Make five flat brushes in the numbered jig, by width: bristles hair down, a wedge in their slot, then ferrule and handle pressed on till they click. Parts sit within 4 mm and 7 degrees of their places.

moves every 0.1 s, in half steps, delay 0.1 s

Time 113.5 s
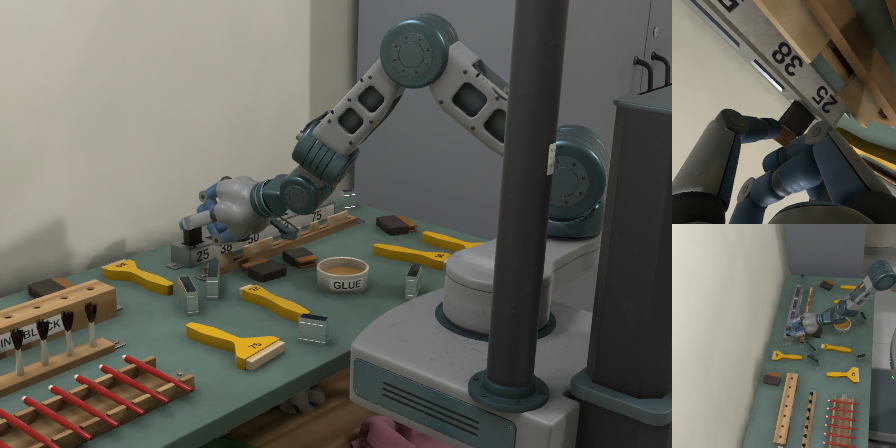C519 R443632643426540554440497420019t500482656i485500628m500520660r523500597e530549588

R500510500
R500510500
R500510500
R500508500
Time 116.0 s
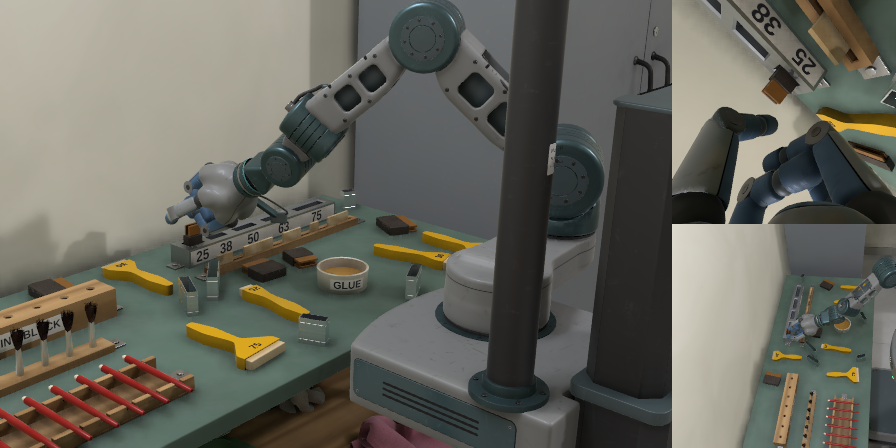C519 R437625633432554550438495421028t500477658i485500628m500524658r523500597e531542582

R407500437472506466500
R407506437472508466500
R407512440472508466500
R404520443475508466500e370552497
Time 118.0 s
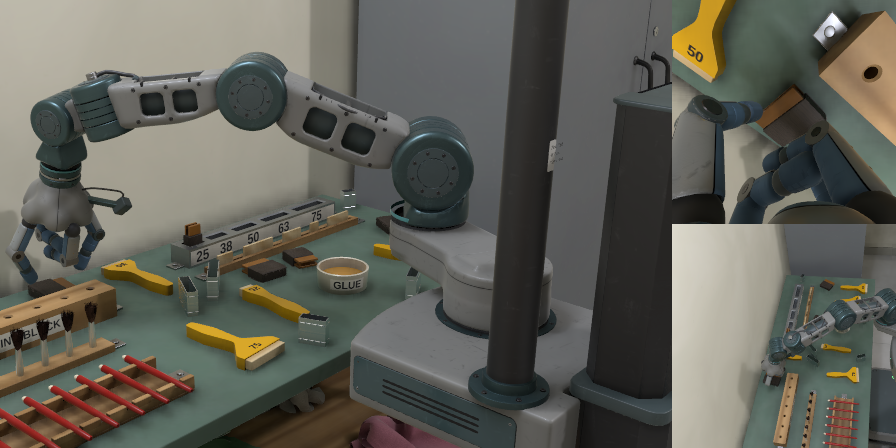C519 R392638602482596520427500432065t500455658i485500628m500539658r523500597e473563578

hold
hold
R501508501
R501518501
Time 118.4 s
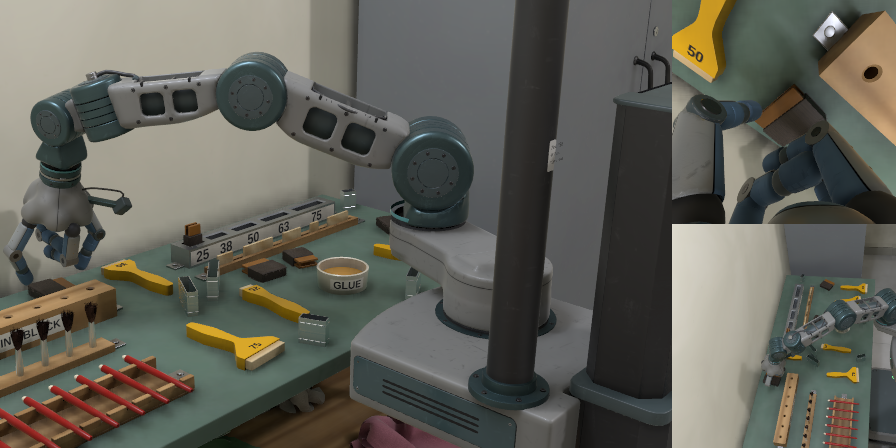C519 R392638602482596520427500432072t500455658i485500628m500545658r523500597e473563578

R500528500
R500532500
R500528500
R501520501
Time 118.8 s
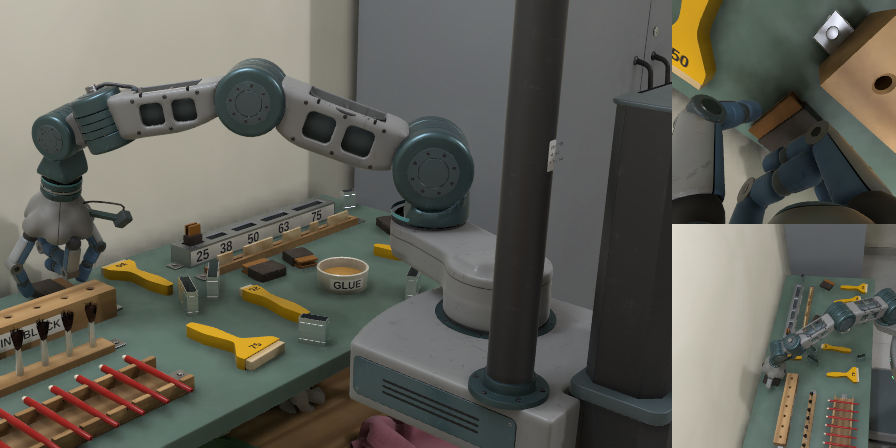C519 R392644602482596520426500432072t500455658i485500628m500545658r523500597e472565579

R500510500
Re503508500
hold
hold
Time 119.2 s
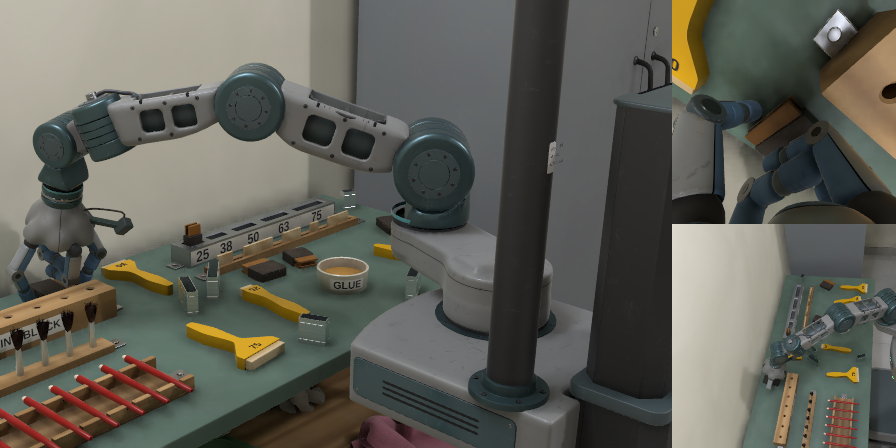C519 R392646602482596520427500432072t500455658i485500628m500545658r523500597e472566579

hold
R500500500499500499500
Rt500509500m500488500
hold
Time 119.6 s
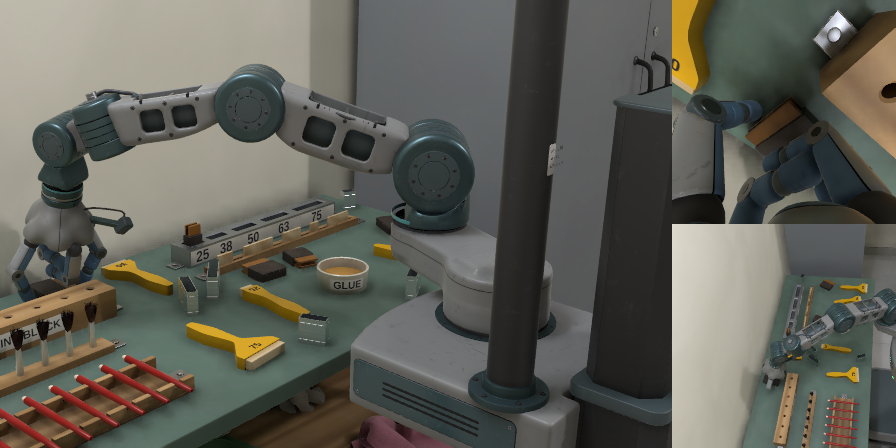C519 R392646602482597519427500432071t500455658i485500628m500545658r523500597e472567579

Rm500489500
Rt500504500m500491499
Rt500506498m500486497
Rt500508498m500484496
Rt500511496m500482494
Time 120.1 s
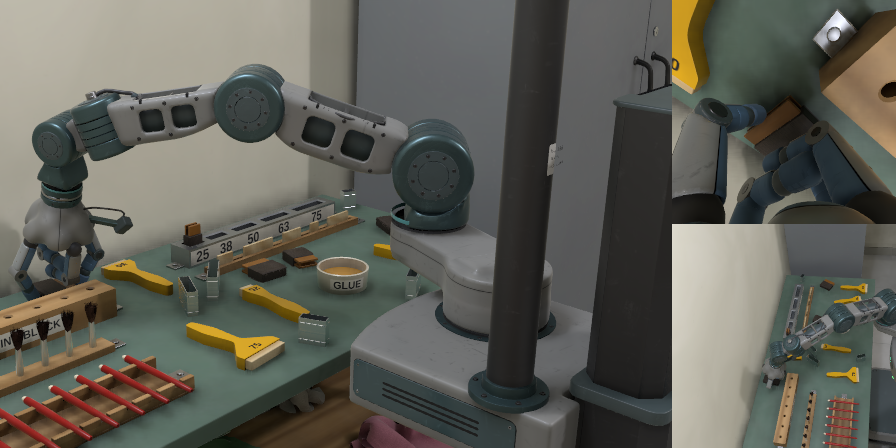C519 R392646602482597519427500432057t500461658i485500628m500536659r523500597e472567579

Rt500513496
Rt500514495m500483494
hold
hold
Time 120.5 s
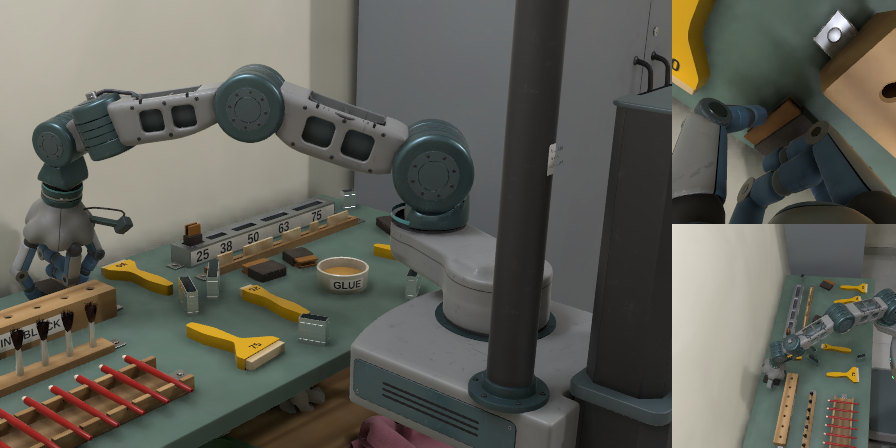C519 R392646602482597519427500432054t500462657i485500628m500535659r523500597e472567579

R503478500
R508456503500498500500
R531440514500492500500
R555436527499486499500
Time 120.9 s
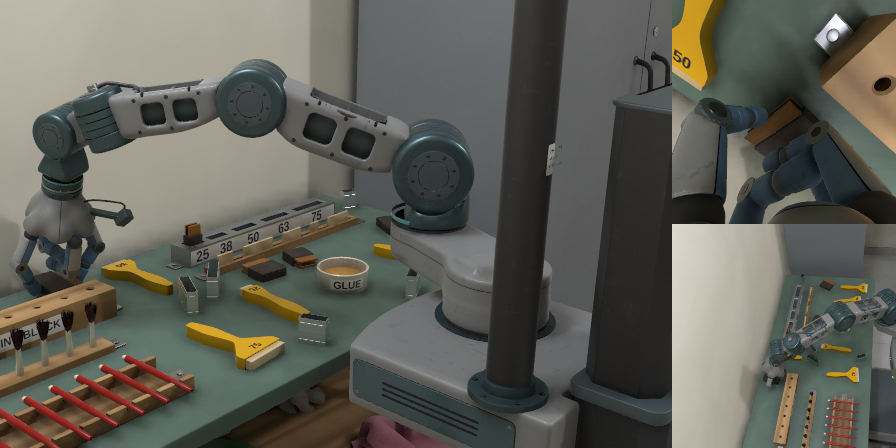C519 R393642603482597519427500432053t500463657i485500628m500536659r523500597e473564579

R579442540499482499500
R595456544497478497500e593452540
R603470547497474497500
R604478551499474499500
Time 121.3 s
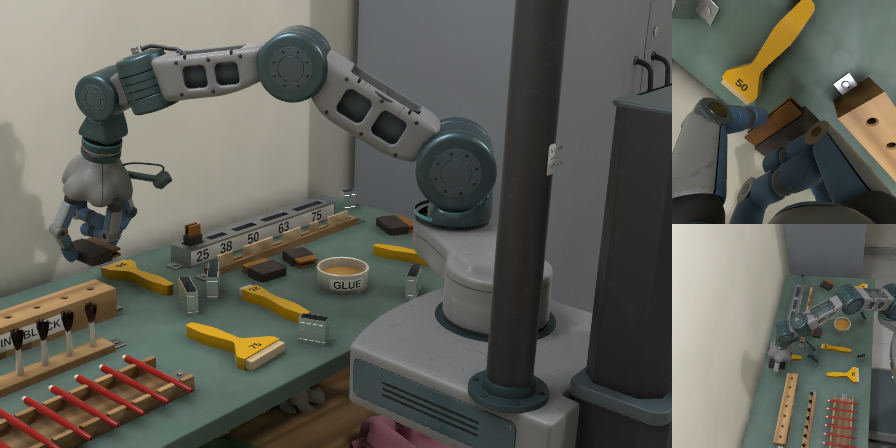C519 R408630610481597516436500423053t500463657i485500628m500536659r523500597e490553586

R607484551499474499500
R606490550497474497500
R607494551497474497500
R607498551499474499500
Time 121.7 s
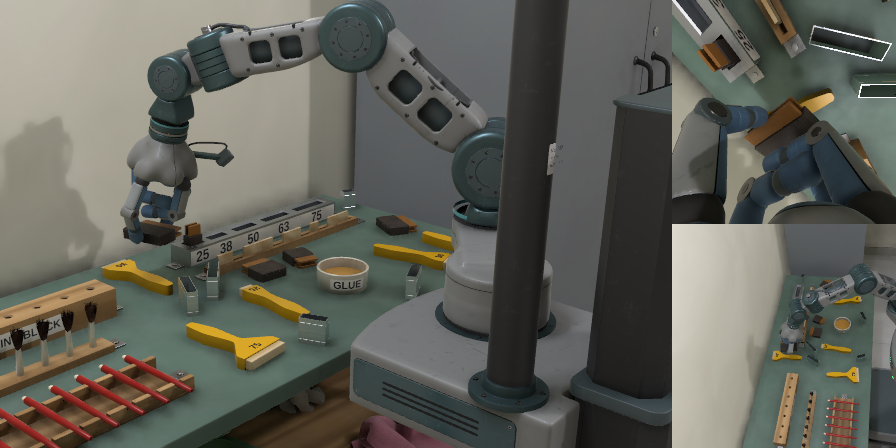C519 R431626621479597512452500412053t500463657i485500628m500536659r523500597e511544593

R607502551499474499500e588484520
R606504550499474499500
R604508551500474500500
R604510551499474501500
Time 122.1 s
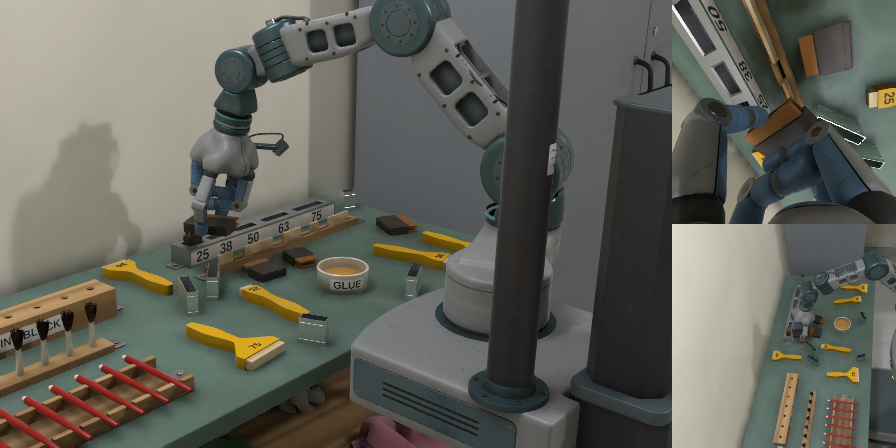C519 R454627632478597507470500404053t500463657i485500628m500536659r523500597e529539597

R606512553499474501500
R606516553500476500500
R604520551500476500500
R603524550499474501500
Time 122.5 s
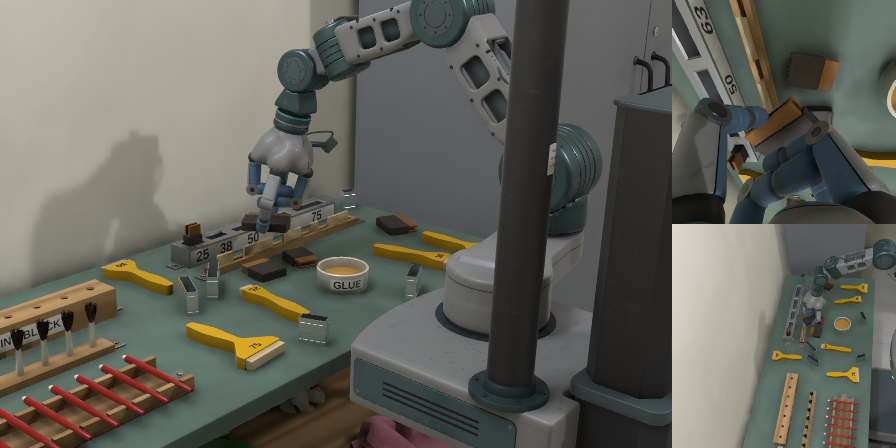C519 R476629643476597503489500401053t500463657i485500628m500536659r523500597e544537601

R603530550499476501500e555514524
R597536547500476503500e554520523
R583544539500480503500e541522527
R563548530501486501500e528524523
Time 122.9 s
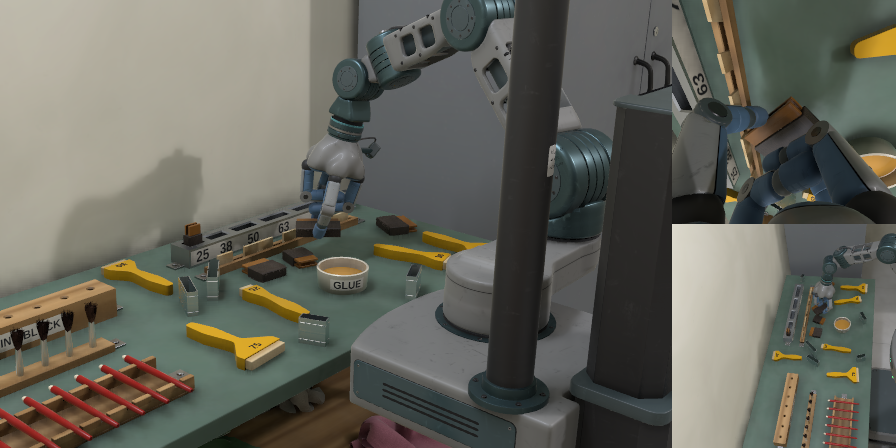C519 R498636653475597498508500400053t500463657i485500628m500536659r523500597e555540606

R535544519500492500500
R513534507500496500500
R501520501
hold
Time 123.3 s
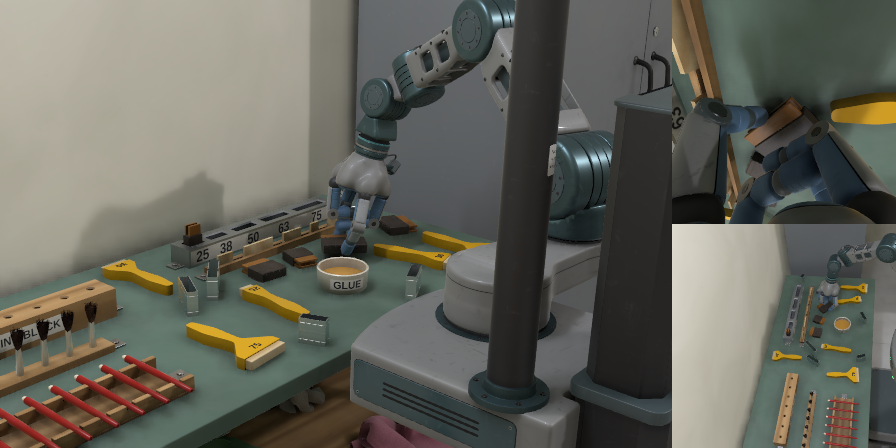C519 R507645658474596496515500401053t500463657i485500628m500536659r523500597e559545611

hold
hold
Rt500487500m500512500
Rt500479500
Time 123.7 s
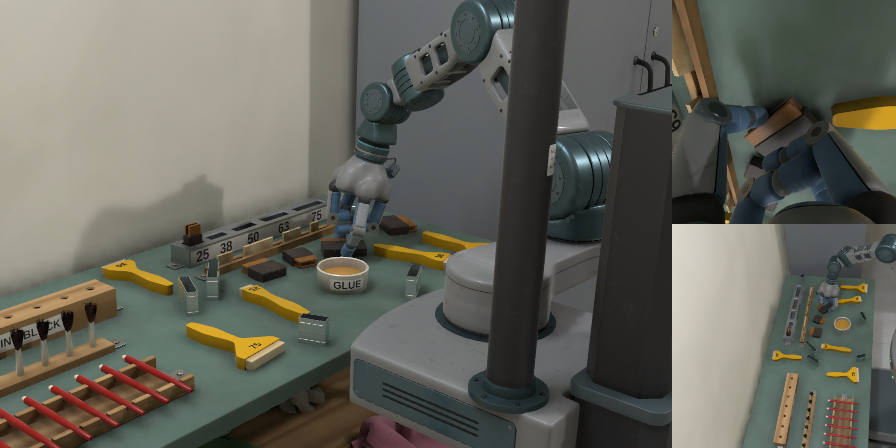C519 R507646658474596496515500401054t500463657i485500628m500536659r523500597e559545611

Rt500478500m500513501
Rt500486500m500513500
Rt500499500m500509499
Rt500504501m500505499
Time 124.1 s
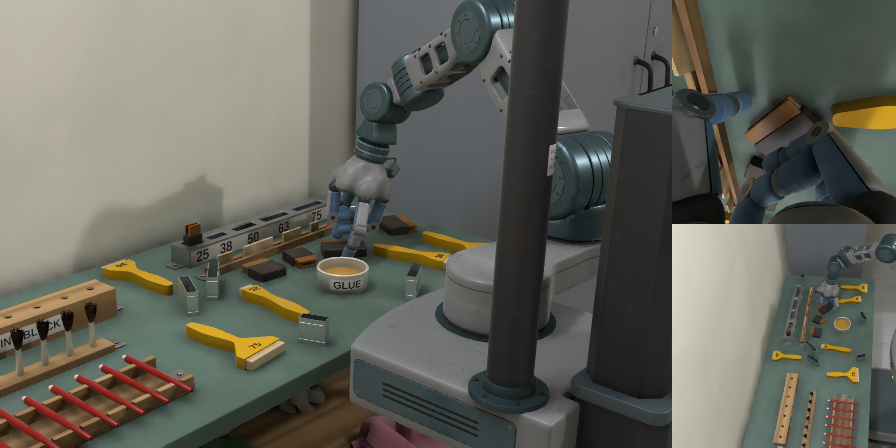C519 R507646657474596496515500401091t500441657i485500628m500551659r523500597e559545611

Rt500505501m500501499
Rt500503500m500500499
Rt500502500
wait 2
R500480500
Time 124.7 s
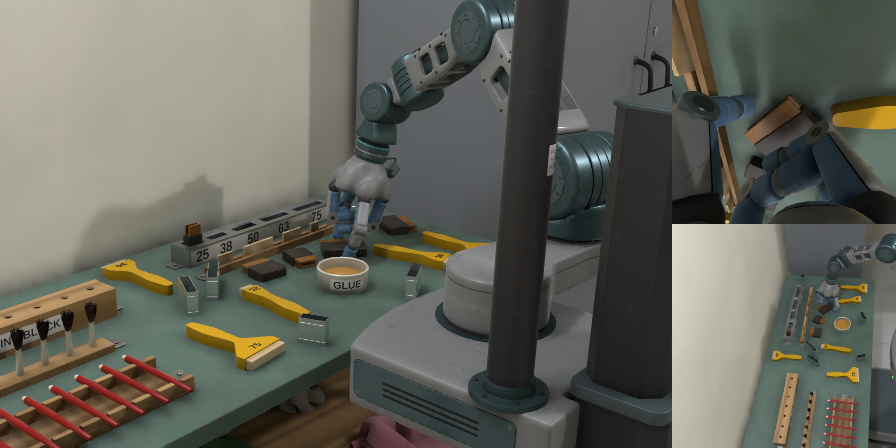C519 R507646657474596496515500401088t500446658i485500628m500554658r523500597e559545611

R499460501499502499500
R497452503493516496500
R497458506484532490500
R499470510476548484500
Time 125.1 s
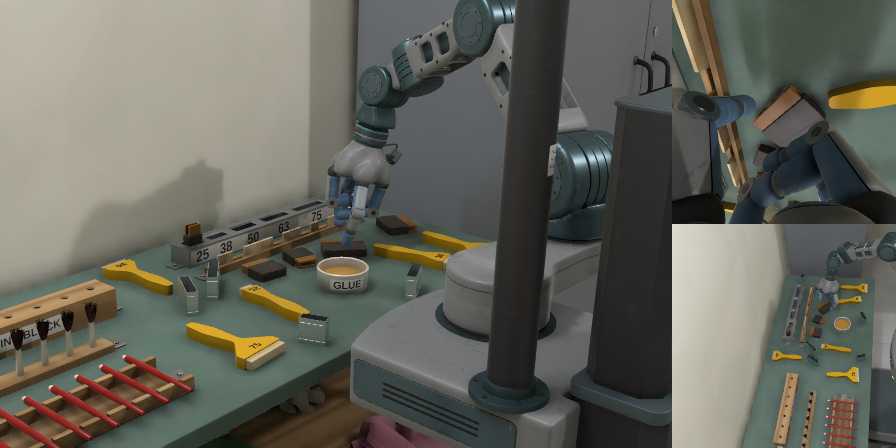C519 R507638658476597495507496400088t500447658i485500628m500554657r523500597e559542610

R497484511470562479500
R496494513468568476500
R494498514469570472500
R496502513472570469500
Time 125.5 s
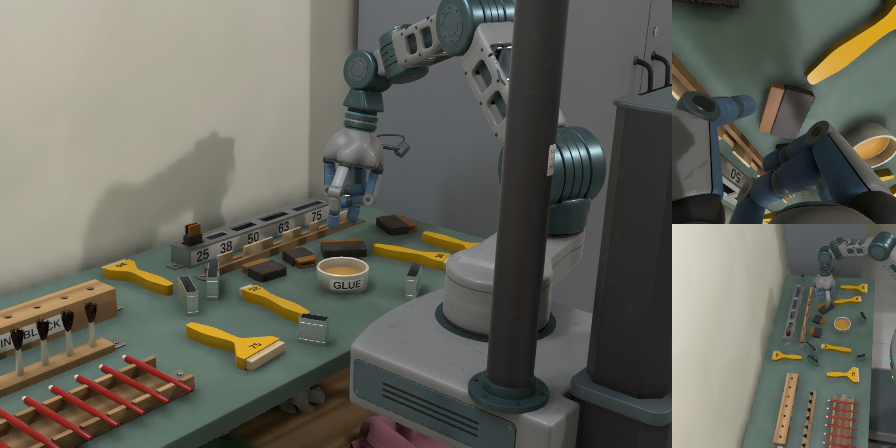C519 R506635660486597482461478411088t500447658i485500628m500554657r523500597e554543617

R496504513475570466500
R496506513478570463500
R496508513479568462500
R497512511483562463500
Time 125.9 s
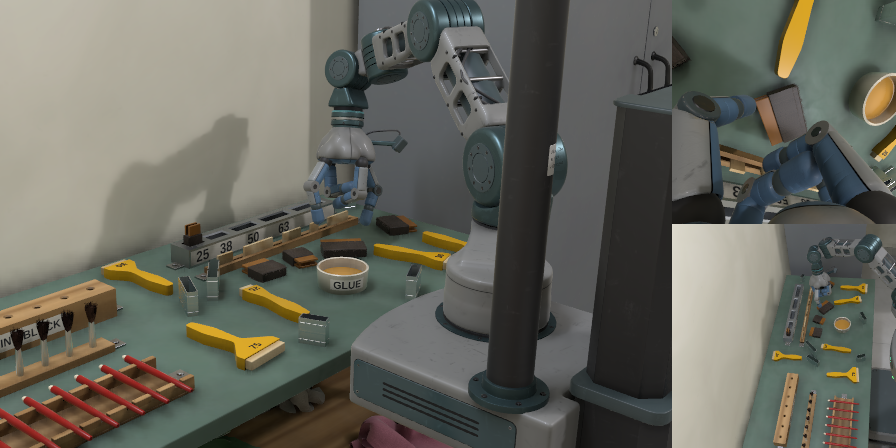C519 R506636662497595469417481447088t500447658i485500628m500554657r523500597e543547626

R499512510486554466500
R499510507490540473500
R497510506494526480500
R500506503499514490500
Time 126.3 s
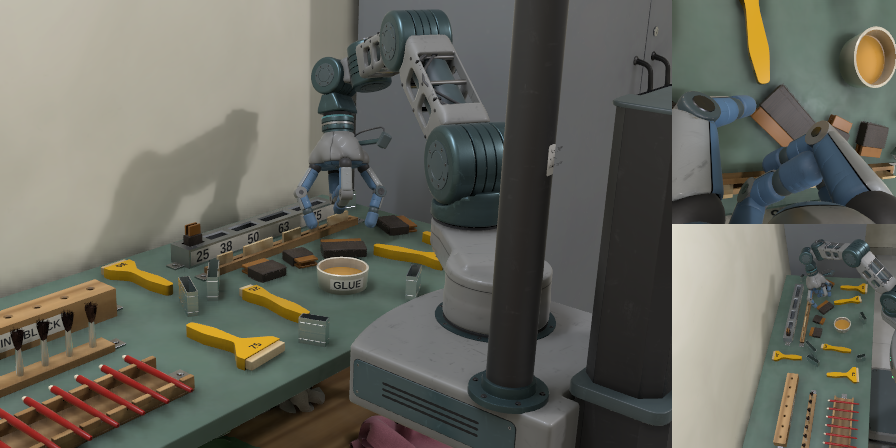C519 R505638664505591459402497481088t500447658i485500628m500554657r523500597e533552633

R501502501
R501498501500500500500
hold
hold
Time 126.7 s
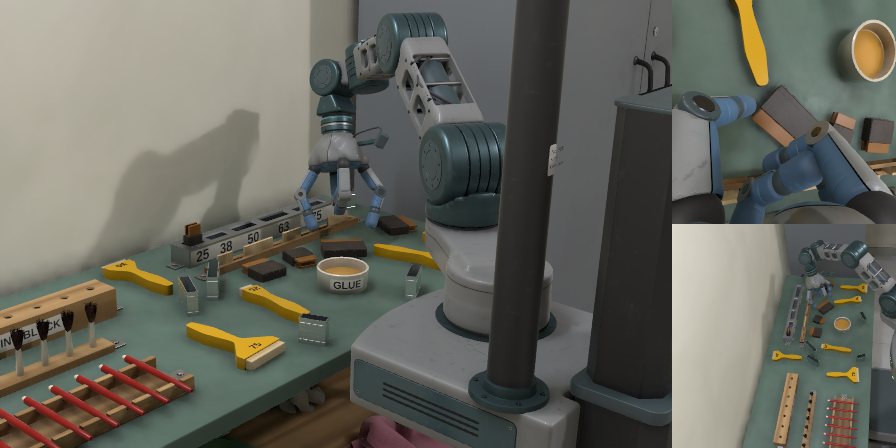C519 R505638664506591459401500485088t500447658i485500628m500554657r523500597e531553633

R501508501
R500518503
R497526503
R499530501
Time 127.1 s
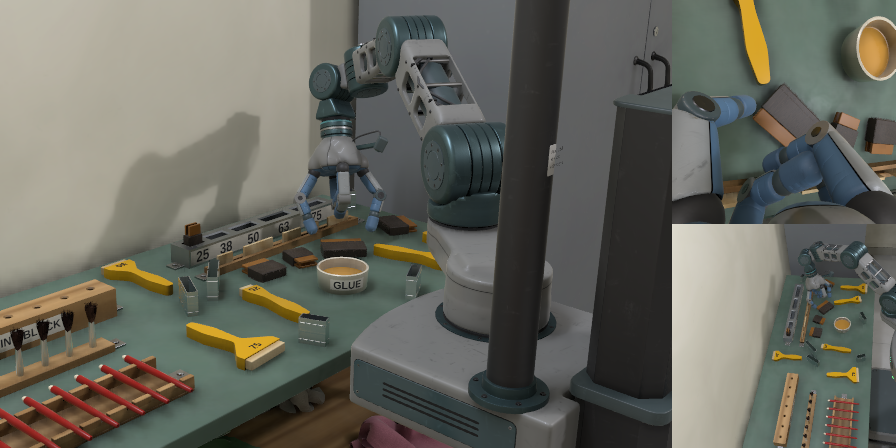C519 R505640664506591459401500485088t500447658i485500628m500554657r523500597e531555634

R500526500
R501520501
hold
R500502500
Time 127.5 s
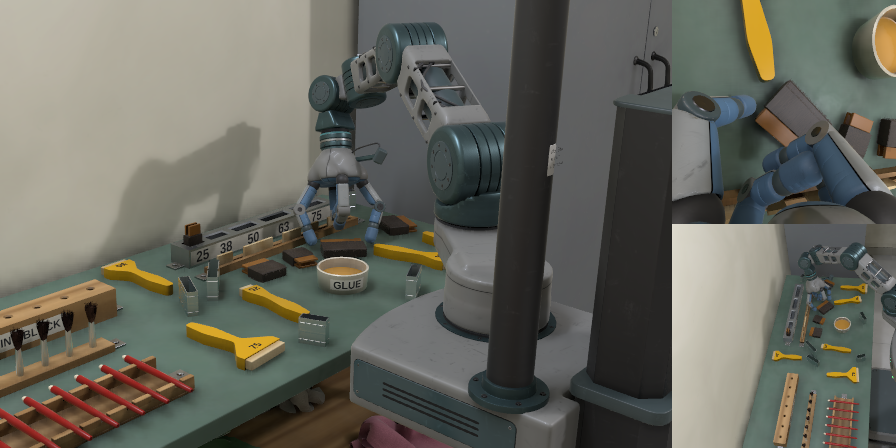C519 R505646664506591458401500485088t500447658i485500628m500554657r523500597e531558635

hold
hold
Rt500510500m500489500
Rm500487500
Rm500489500
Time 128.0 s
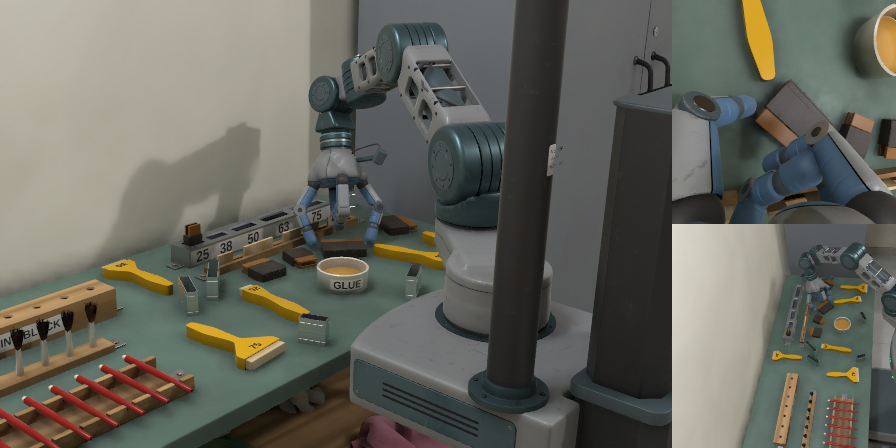C519 R505646664506591459401500485084t500449658i485500628m500552658r523500597e531558635

Rt500503500m500493500
Rt500505500m500491499
Rt500508499m500488498
Rt500510499m500485497
Rt500511498m500483496
Rt500511496m500483495
Rt500512495m500483495
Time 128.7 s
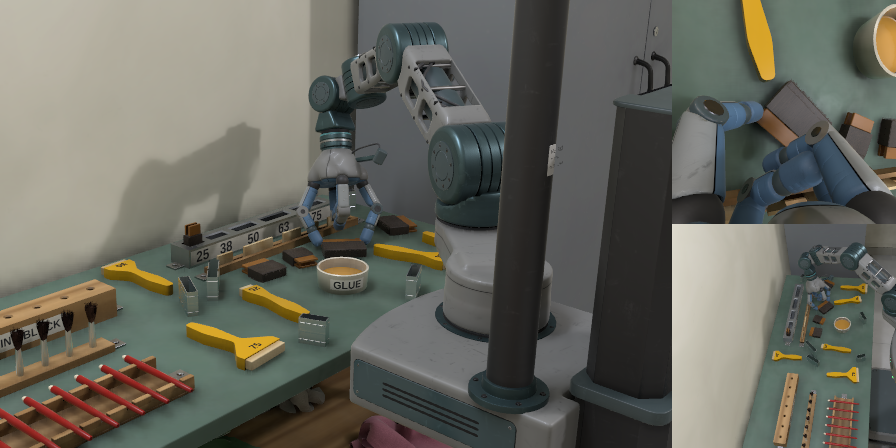C519 R505646664506591459401500485068t500456658i485500628m500543658r523500597e531558635

hold
hold
R499480501501498501500
R499458504504498504500
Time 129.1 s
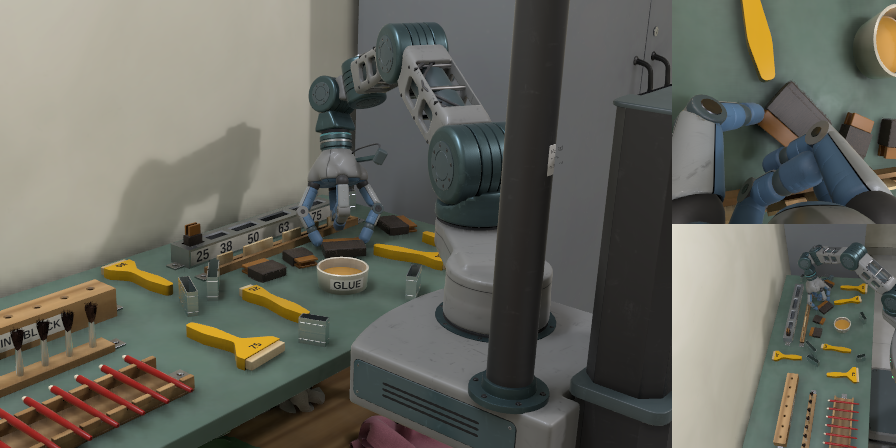C519 R505646664506591459401500485066t500458656i485500628m500543658r523500597e531558635

R496436513515494516500
R494426525530488530500
R491432537544480541500
R487446544554476546500
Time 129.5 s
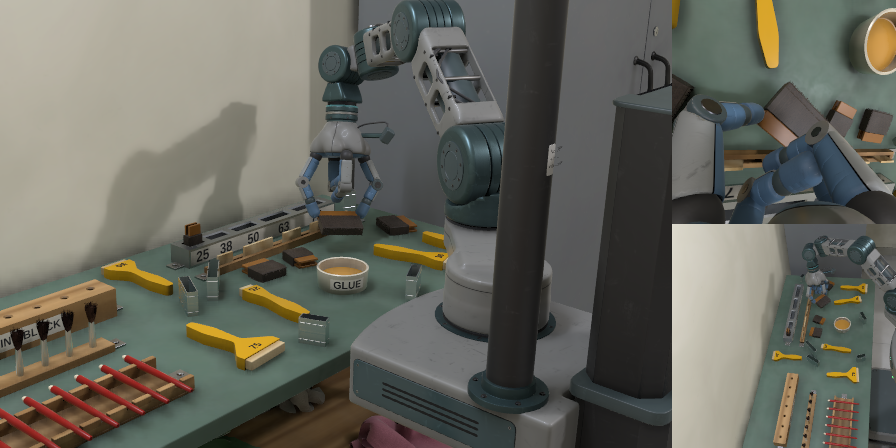C519 R504632669494596474403488477066t500458656i485500628m500543658r523500597e537548630

R484462547561476547500
R484474549563476547500
R484482549566476544500
R483490551571478540500
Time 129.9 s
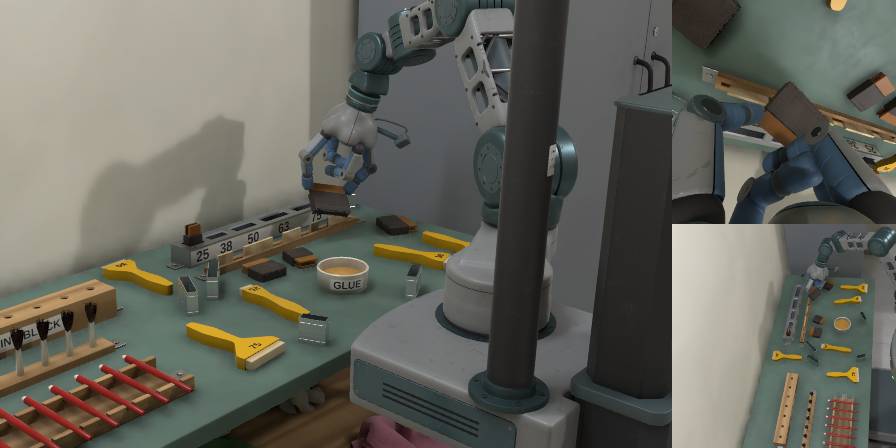C519 R499625680463592513417474451066t500458656i485500628m500543658r523500597e552536616

R481496552573480537500e545506483
R481502552572484536500
R483508548566488530500
R481514544561490524500
